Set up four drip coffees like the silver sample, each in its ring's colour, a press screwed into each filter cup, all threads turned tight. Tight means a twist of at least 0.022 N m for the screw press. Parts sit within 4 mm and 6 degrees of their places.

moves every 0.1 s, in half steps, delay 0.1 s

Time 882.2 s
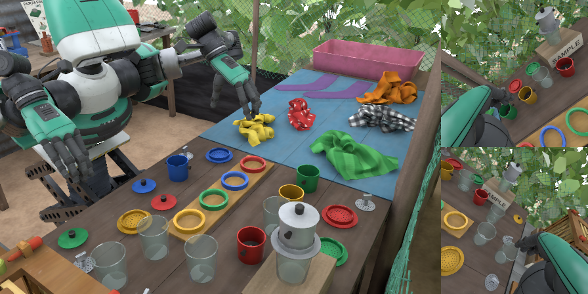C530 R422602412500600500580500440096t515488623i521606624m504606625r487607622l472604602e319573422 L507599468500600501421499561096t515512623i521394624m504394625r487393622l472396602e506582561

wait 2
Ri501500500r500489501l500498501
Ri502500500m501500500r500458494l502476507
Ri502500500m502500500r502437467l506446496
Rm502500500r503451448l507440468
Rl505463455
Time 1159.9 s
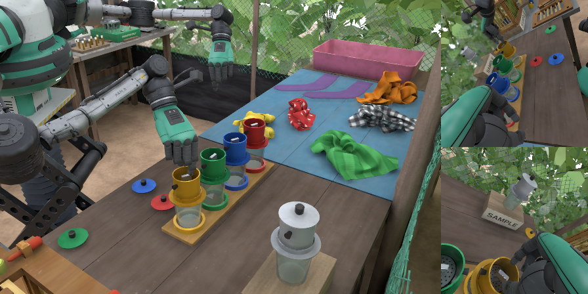C530 R480612428499600499556500417023t514521627i516576628m506542586r490542563l479538558e412576383 L496606530500600500508500600005t515468624i515439625m506456574r490460566l479461560e430561595

Rt501473496i506524496m501558529r500500502
Ri505512497m502536507r500500502
Rm502518499r500499501l500501501
Rr500499501
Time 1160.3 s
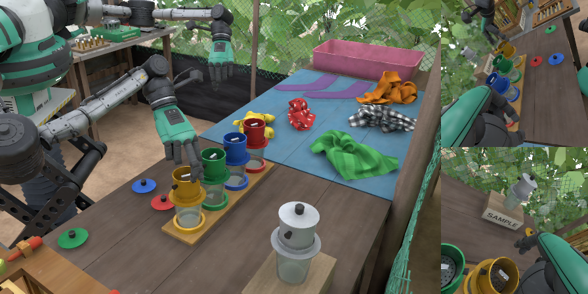C530 R480612428499600500556500417096t515488623i523605624m506601626r490541565l479538559e412576383 L496606530500600500508500600005t515468624i515439625m506456574r490460566l479461560e430561595

R501496497t500502501i500497501m500497500
R502476489500502500500t500508501i500491501m500489500
R505460475t500511501i500489501m500488500
R510470446500504500500t500513501i500489500m500488500
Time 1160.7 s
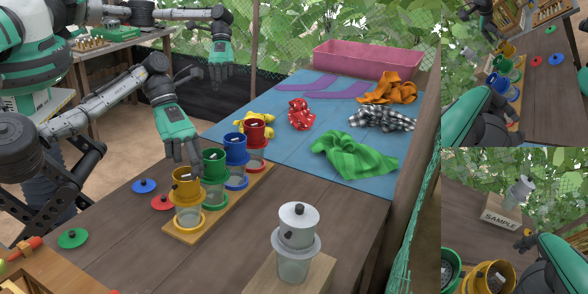C530 R480609426499600500555500416091t515492624i523598626m506597625r490540566l478539560e412575383 L496606530500600500508500600005t515468624i515439625m506456574r490460566l479461560e430561595

R516492415502504499500i500489499m500488500
R519514401502504499500i500489500m500488500
R517530402500504500500t500503498i500488500m500488500e459480467
R518538407499504498500t500508499i500488500m500488500
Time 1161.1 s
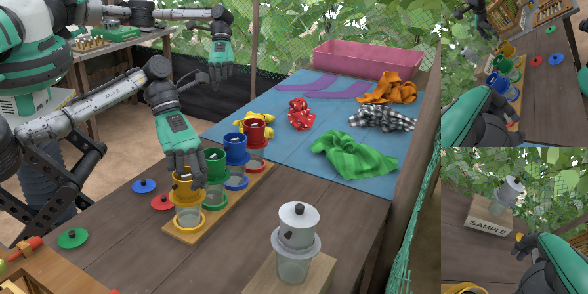C530 R484609409499600500553501415064t515504625i523584625m506582625r490540566l478539560e406571377 L496606530500600500508500600005t515468624i515439625m506456574r490460566l479461560e430561595

R519540409499504498500t500510500i500488500m500488500
R519542409499504498500t500512500i500488500m500489500
R518542407499504498500t500511500i500495500m500495500
R518542407499504498500t500511500i500495500m500497500
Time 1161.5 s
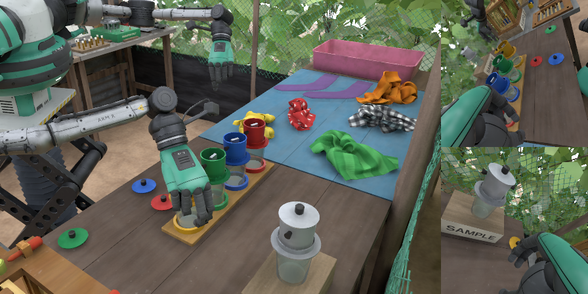C530 R489618389499600500550500413037t515516625i523569626m506567625r490540566l478539560e399569372 L496606530500600500508500600005t515468624i515439625m506456574r490460566l479461560e430561595

R518542407499504498500t500511500
R518542407499504498500t500502499i500496499m500497499l500500499
R519542409499504498500t500501500i500499500m500499500l501500500
R518542411499504498500t500501500e511502505
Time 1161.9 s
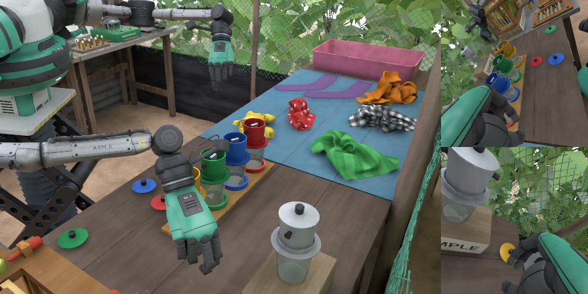C530 R493627369499600500548500412025t515525624i523565625m506565625r490540566l478539559e397569371 L496606530500600500508500600005t515468624i515439625m506456574r490460566l479461560e430561595

R517544410499506498500t500507499i500498499m500498499r500500499l500500499
R518546411t500502500i501500500m500501500r500500501l500499500
R517554420499504498500t500501500i500499500m500499500r500500501l500499500
R512554442499504498500t500504499i500498500m500498500r500500499l500500499
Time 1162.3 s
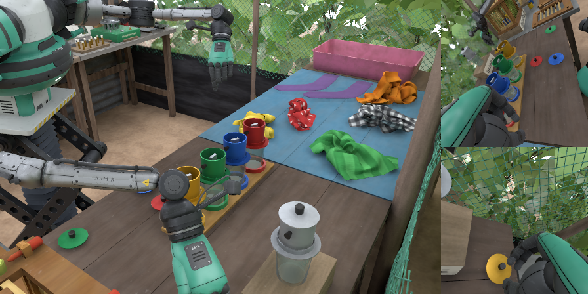C530 R497637349500600500545500411021t515528624i524564625m506565625r490540566l479539559e400571373 L496606530500600500508500600005t515468624i515439625m506456574r490460566l479461560e430561595

R509550466t499500500i500501500m500501500r500500499l500501500
R505530485
Rt500498501r500500501
hold
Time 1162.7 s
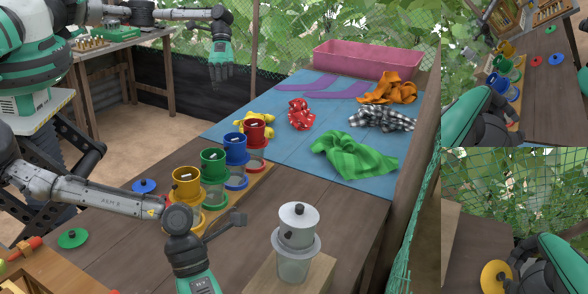C530 R499645342500600500543500410021t515529624i524565625m506565625r490540565l478539559e405575378 L497606530500600500508500600005t515468624i515439625m506456574r490460566l479461560e430561595

hold
R501512504
R502522506
R502526506
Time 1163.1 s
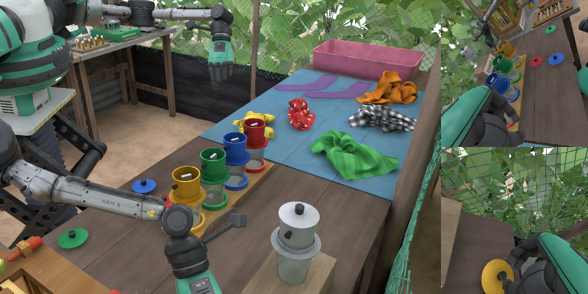C530 R499647343500600500543500410022t515528624i524566625m506566625r490540566l478539560e405575378 L496606530500600500508500600005t515468624i515439625m506456574r490460566l479461560e430561595

R501524502t500503500i500498500m500498500
R500520500t500506500i500496500m500496500
R500512500i500496500m500496500
Rt500505500i500496500m500496500
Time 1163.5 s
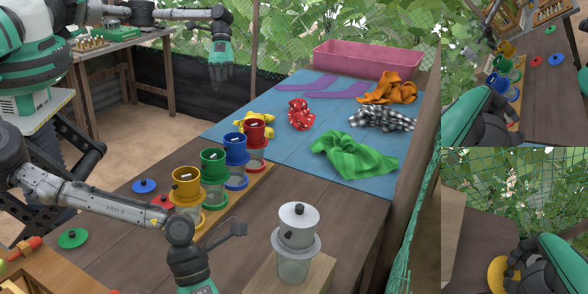C530 R499652343500600500543500410016t515532624i524563625m506563625r490540566l478539560e407577380 L496606530500600500508500600005t515468624i515439625m506456574r490460566l479461560e430561595

Rt500504500i500496500m500496500
Rt500505500i500495500m500495500
Rt500501500i499500500m500499500
R498496501t500506498i499498499m500499499r500500499l500500499
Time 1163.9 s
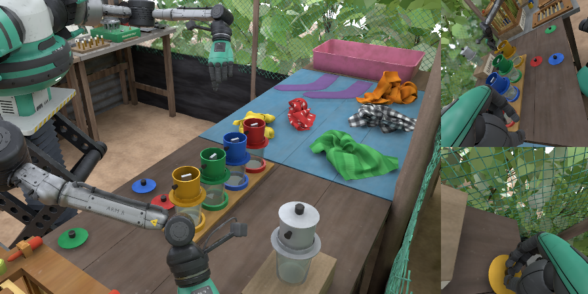C530 R499652343500600500543500410009t515535625i524559626m506559626r490540566l478539560e407577381 L496606530500600500508500600005t515468624i515439625m506456574r490460566l479461560e430561595

R498474501501496502500t501511496i499496498m500497498r500500497l500500497
R499446506501490502500t501513495i499494498m500495497l501500497
R497422524500480500500t501511496r500500497
R490414547500472500500t501511496i499493498m499494497r500500497l501501498
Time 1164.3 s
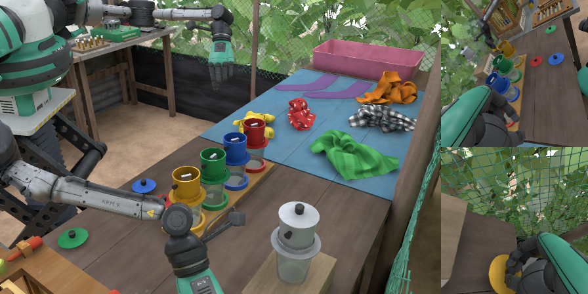C530 R499644345500600500548500412008t515537624i524560625m507560625r490540563l479540557e405575378 L497606530500600500508500600005t515468624i515439625m506456574r490460566l479461560e430561595

R486420566502470499500m499494498r500500497l501500498e452458460
R483432580503468501500r500500497l500500498
R481444591501468502500r500500497l500500498
R482452596501468502500
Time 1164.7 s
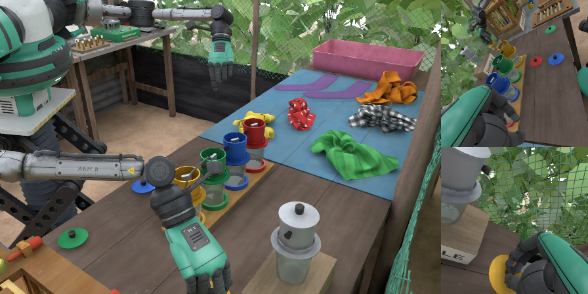C530 R495628359500600500567500425007t515537624i524559625m506559625r490540560l479540554e395567370 L496606530500600500508500600005t515468624i515439625m506456574r490460566l479461560e430561595

R481458599503468501500r500501498l500501498
R479460600503468501500
R479462600501468502500
R479462600501470502500r499501499l500501499
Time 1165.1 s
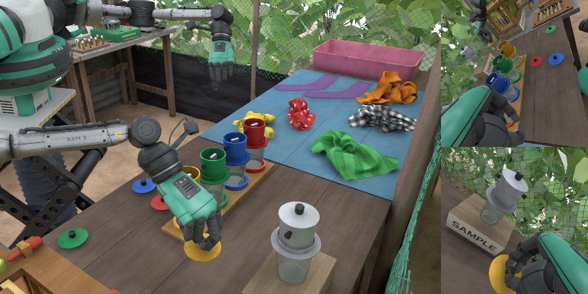C530 R491619380500600500582500443007t515537624i524559625m506559625r490541558l479541552e389563367 L496606530500600500508500600005t515468624i515439625m506456574r490460566l479461560e430561595

R479460600501470502500
R482460600503468501500
R482460600503468501500r500501499e510492501
R479460600501468502500
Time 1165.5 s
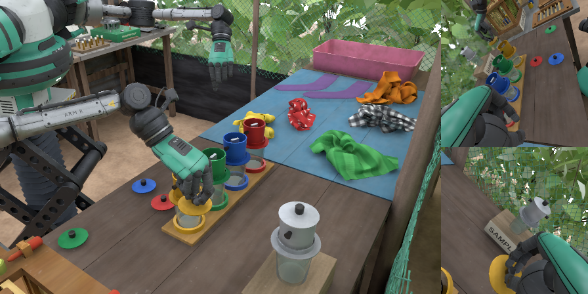C530 R486611401500600500593500463007t515537624i524559625m506559625r490542557l478542551e388562366 L496606530500600500508500600005t515468624i515439625m506456574r490460566l479461560e430561595

R479464600500468500500
R480472597502470499500
R484494578503474501500
R489514555501480502500
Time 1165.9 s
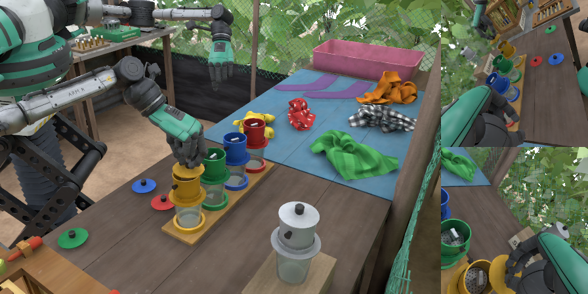C530 R481604422501600500599499485007t515537624i524559625m506559625r490542556l478542551e392562367 L496606530500600500508500600005t515468624i515439625m506456574r490460566l479461560e430561595

R495516529
R498506508
hold
hold
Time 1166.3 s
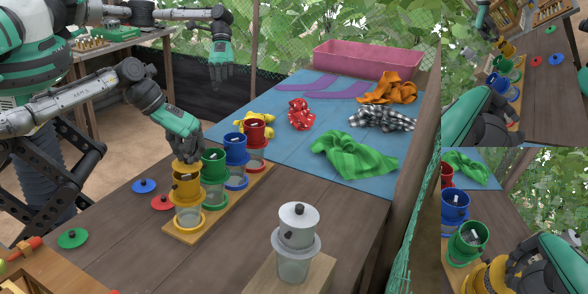C530 R480606427500600500600500491007t515537624i524559625m506559625r490542556l478542551e395564369 L497606530500600500508500600005t515468624i515439625m506456574r490460566l479461560e430561595

R494508502499498498500
R492518503498498497500
R494524502498500497500
R497522499
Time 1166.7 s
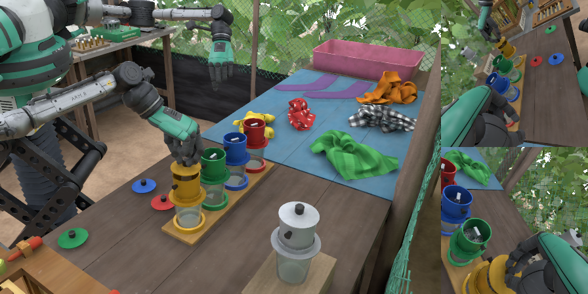C530 R479609428501600499600499492007t515537624i524559625m506559625r490542556l478542551e394565368 L496606530500600500508500600005t515468624i515439625m506456574r490460566l479461560e430561595

R500516500t500510497r500501499
R500512500t500508498i499495499m500496499
R500508500t500503499i499498499m500499499r499500500
Rt501500500i500501500m500501500r500499500
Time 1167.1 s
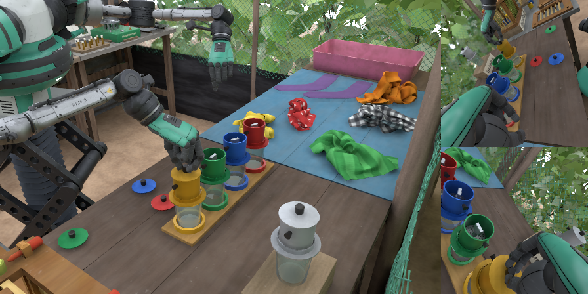C530 R479612428502600499600498492008t515536624i524559625m506559625r490543556l478542551e393566369 L496606530500600500508500600005t515468624i515439625m506456574r490460566l479461560e430561595

Rt500499500i500502500
Rt500499500i500502500m500502500
Rt500498500i500502500m500503500
Rt500495500i500505500m500505500r500500502l500499501
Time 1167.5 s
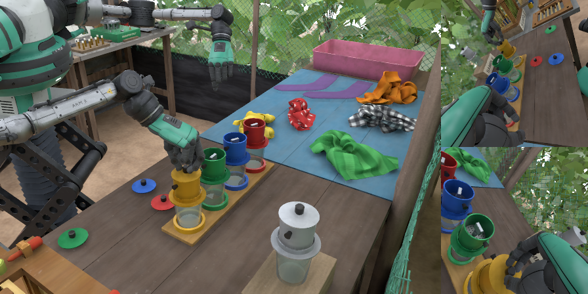C530 R479613428502600499600498492012t515534624i524561625m506561625r490542556l478542551e393566369 L496606530500600500508500600005t515468624i515439625m506456574r490460566l479461560e430561595

Rt500495500i500504500r500500504l500500503
R498500501t500496500r500499503l500499504
R498492501500498500500r500499506
R500470500500492500500t500499500m501500500l501497504
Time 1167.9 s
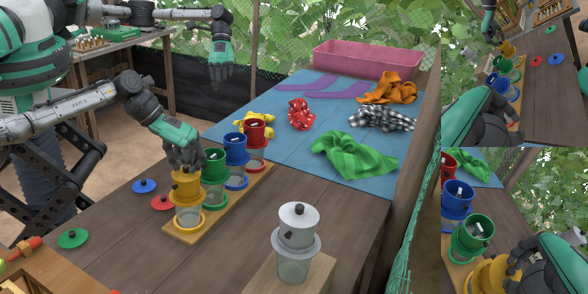C530 R479613428502600499600498492021t515529624i524566625m506566625r490541560l478541555e393566369 L496606530500600500508500600005t515468624i515439625m506456574r490460566l479461560e430561595

R488458496500476500500t500499500r500499504l501498503
R460468493500450500500r500500502l501499503
R432492492500430500500r500500502
R420516488501422502500
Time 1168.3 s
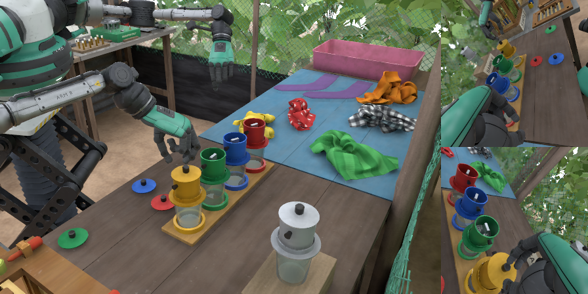C530 R474606427502600499598498518022t515529624i524566625m507566625r490540565l479539558e388560365 L497606530500600500508500600005t515468624i515439625m506456574r490460566l479461560e430561595

R420534488499420503500l500500501
R423546488500420500500
R426550489501420502500
R426552486499420503500
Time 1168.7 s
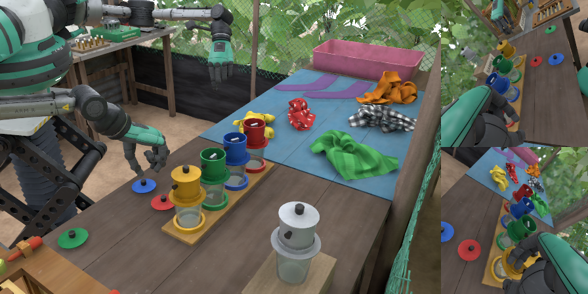C530 R457614424502600499571500570022t515529624i524566625m507566625r490540566l479539560e372548362 L496606530500600500508500600005t515468624i515439625m506456574r490460566l479461560e430561595

R425550487499418503500
R423552488501418502500
R424552490501418502500
R424552490499420503500
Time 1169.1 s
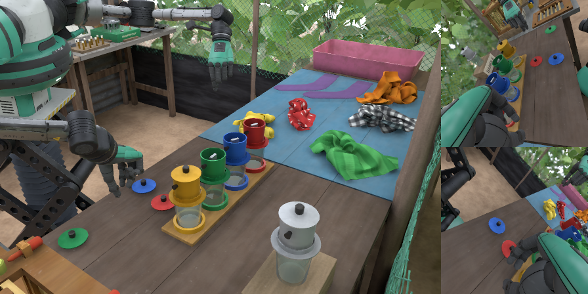C530 R441625422502600500520500598022t515529624i524566625m507566625r490540566l479539560e369545362 L496606530500600500508500600005t515468624i515439625m506456574r490460566l479461560e430561595

R424550490499420503500
R422552491499418503500
R421552489498418504500
R423552488498418504500
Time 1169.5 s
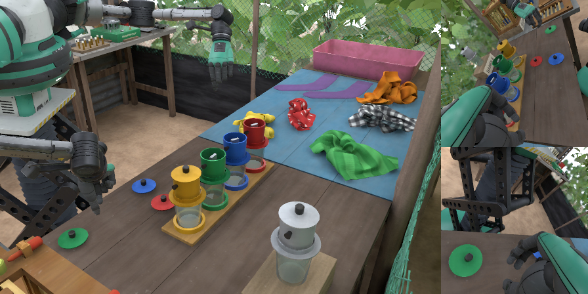C530 R425635419502600500461500592022t515529624i524566625m507566625r490540566l479539560e371550362 L496606530500600500508500600005t515468624i515439625m506456574r490460566l479461560e430561595

R429548490499424503500
R440540492499436503500
R455528494499454503500
R477514498499476503500
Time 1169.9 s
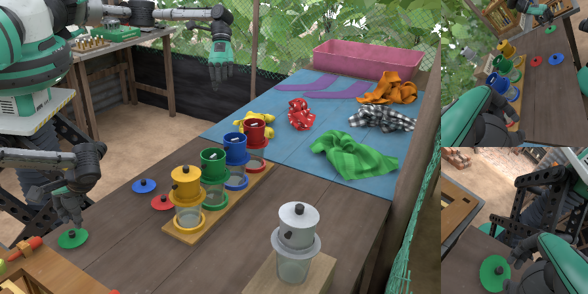C530 R411645417501600501421500561022t515529624i524566625m507566625r490540566l479539560e374556363 L496606530500600500508500600005t515468624i515439625m506456574r490460566l479461560e430561595

hold
hold
R499510498
R497520499497502499500
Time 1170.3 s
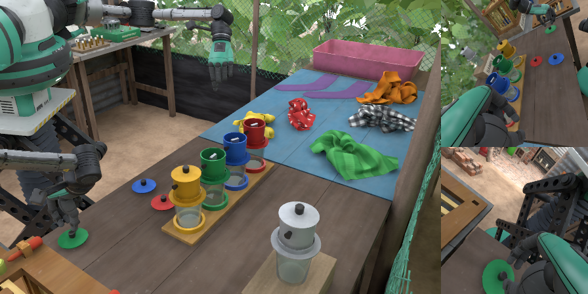C530 R410646417500600500417500556022t515529624i524566625m507566625r490540566l479539560e375557363 L496606530500600500508500600005t515468624i515439625m506456574r490460566l479461560e430561595

R497524499
R499522498t500503500i499497500m500497500
R500516500t500505500i499495500m500495500
R500510500i500495500
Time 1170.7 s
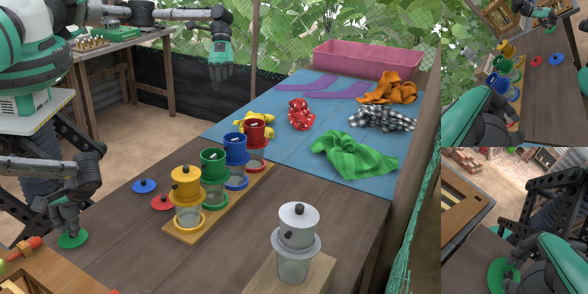C530 R409651417500600499418500557019t515530624i524564625m507564625r490540566l479539560e375560363 L496606530500600500508500600005t515468624i515439625m506456574r490460566l479461560e430561595

R500506500t500504500i500495500m500495500
Rt500504500i500495500m500495500
Rt500502500i500494500m500498500
Rt500499500i500496500m500501500
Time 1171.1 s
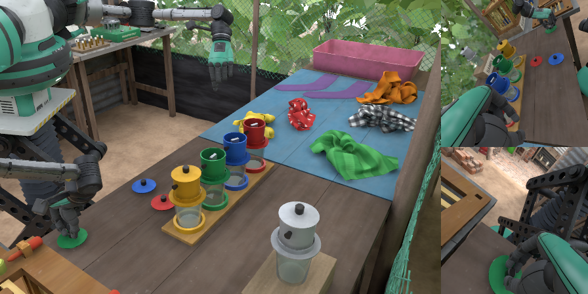C530 R409652417500600499418501557010t515533625i524558626m507559626r490540566l479539560e376560364 L496606530500600500508500600005t515468624i515439625m506456574r490460566l479461560e430561595

Rt500506498i499498499m499497499
Rt501511497i499498498m499495498r500500497l501501498
Rt501510497m500496498
Ri499497498m500496498r500500497l501500497
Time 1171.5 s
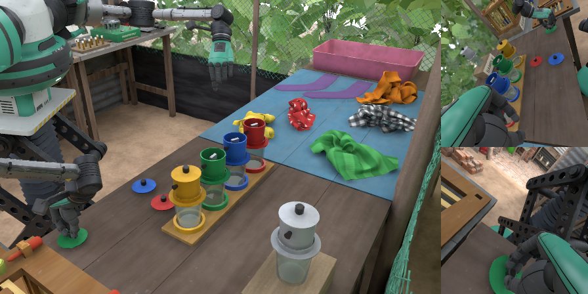C530 R409652417500600499418501557008t515535624i524557625m506559625r490540564l479539558e376560364 L496606530500600500508500600005t515468624i515439625m506456574r490460566l479461560e430561595

Ri499496499r500500497l500500497
R500496500500502500500m500495498r500500497
R501476502500510500500r500500497l500500498
R505450504500522500500r500500497l500501498
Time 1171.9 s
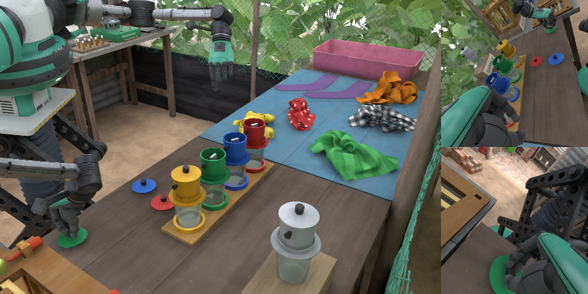C530 R409651417500600499419501558008t515535624i524557625m506559625r490540561l479539555e376560364 L496606530500600500508500600005t515468624i515439625m506456574r490460566l479461560e430561595

R518428512500542500500
R534418526502560499500t500508498r500501498l500501498
R550422539502568499500t500510497m499494498r500501498l500501498
R563434549502570499500i499495498
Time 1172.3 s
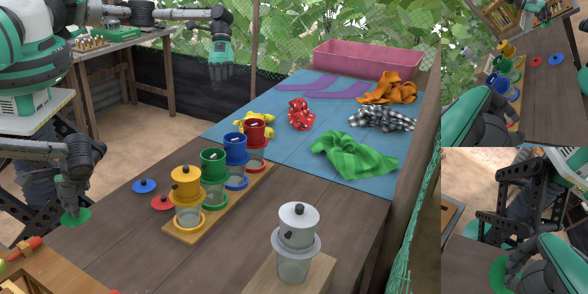C530 R415636421500600499443501582008t515535624i524557625m506559625r490541558l479541553e371550362 L496606530500600500508500600005t515468624i515439625m506456574r490460566l479461560e430561595

R571448557502572499500t501511496m500493497r499501499l500501499
R574456559502572499500
R576462560502570499500r500501499
R580464560502570499500
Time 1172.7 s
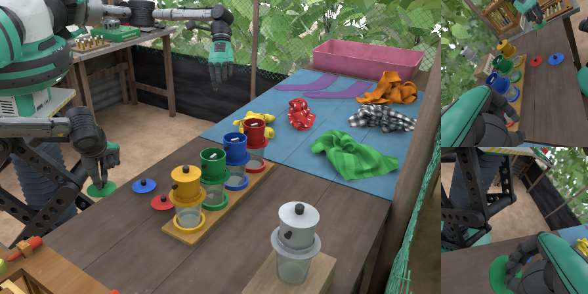C530 R429625433500600499492501600007t516535624i524557625m507558625r490542557l478542551e371548362 L496606530500600500508500600005t515468624i515439625m506456574r490460566l479461560e430561595

R584464555502570499500e537528505
R588464547502570499500e543532508
R593464537501570497500e547536510
R595466528499570498500e555542514
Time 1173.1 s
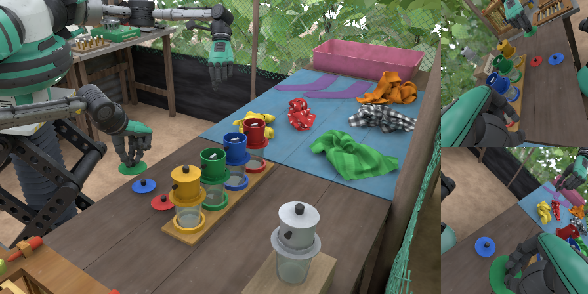C530 R447617444499600500542500591007t516535624i524557625m507558625r490542556l478542551e378555363 L496606530500600500508500600005t515468624i515439625m506456574r490460566l479461560e430561595

R600464521499572498500e563538519
R601464515499572498500
R600464511499570498500
R601466508499570498500
